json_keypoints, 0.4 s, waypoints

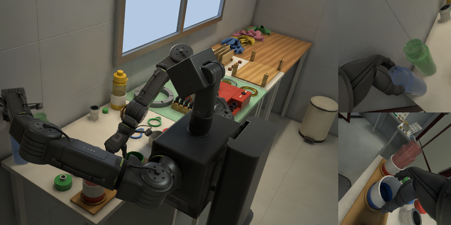R 347 -2 891, 0 0 -100, 18 98 0, 77, tips 12 -5 105, 20 85 105, 5 83 106, -9 35 47, -18 35 42. L 697 135 955, 0 0 -100, -87 50 0, 46, tips 13 -10 104, 20 -70 105, 5 -69 105, -8 -34 55, -18 -33 49. Base. Camera -254 817 1736, 39 -77 -51, -85 -52 13
{"right": {"points": [347.1, -1.9, 1011.0, 338.6, -49.3, 890.9, 355.9, 45.9, 891.1], "thumb": [12.4, -5.2, 104.6], "index": [20.3, 84.9, 105.5], "middle": [4.8, 83.5, 105.6], "ring": [-8.6, 34.7, 47.0], "little": [-18.3, 35.1, 42.3]}, "left": {"points": [696.7, 134.5, 1074.6, 667.8, 151.4, 954.7, 725.3, 118.2, 954.5], "thumb": [12.5, -10.4, 104.5], "index": [20.1, -70.0, 105.2], "middle": [5.1, -68.9, 104.7], "ring": [-8.0, -33.9, 54.6], "little": [-17.7, -32.8, 49.2]}, "base": [0.0, 0.0, 0.000]}

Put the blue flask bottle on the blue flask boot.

{"right": {"points": [370.4, -60.5, 1058.2, 351.6, -106.9, 938.1, 389.5, -13.7, 938.3], "thumb": [12.4, -8.6, 104.1], "index": [20.3, 86.2, 105.0], "middle": [4.9, 88.1, 105.6], "ring": [-8.5, 33.3, 54.5], "little": [-18.0, 33.3, 48.3]}, "left": {"points": [671.9, 137.7, 1115.1, 650.5, 151.6, 995.2, 692.3, 124.3, 995.0], "thumb": [13.6, -29.0, 101.5], "index": [19.2, -58.1, 104.1], "middle": [5.1, -57.9, 102.7], "ring": [-8.0, -33.9, 51.1], "little": [-16.7, -32.8, 46.7]}}
